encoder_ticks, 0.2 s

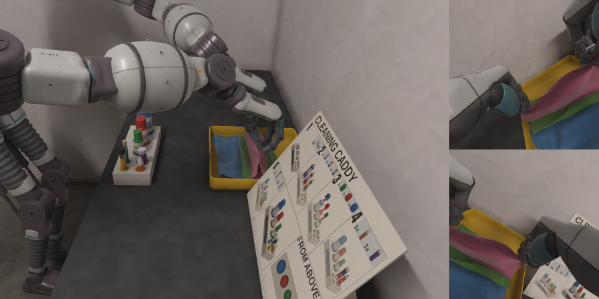R joints 79 51 -77 88 39 -47 53, 853 -313 122, 15 1 -99, 99 -2 15, 0, tips 21 50 153, 32 63 155, 7 62 154. L joints 85 13 -87 77 27 -67 76, 844 -115 109, 14 0 -99, -99 1 -14, 0, tips 20 -49 154, 30 -63 155, 6 -61 154. Torso joints 529. Base. Camera 686 -1106 611, 6 84 -54, 100 -4 6
2942,2628,1176,3044,2490,1509,2652,0,21,50,153,32,63,155,7,62,154,3010,2199,1057,2926,2352,1283,2909,0,20,-49,154,30,-63,155,6,-61,154,529,0,0,2048

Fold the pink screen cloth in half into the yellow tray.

2937,2624,1177,3036,2484,1517,2653,0,25,80,139,28,42,145,7,53,148,3004,2197,1057,2917,2341,1294,2912,0,25,-84,139,28,-40,144,7,-52,149,529,0,0,2048
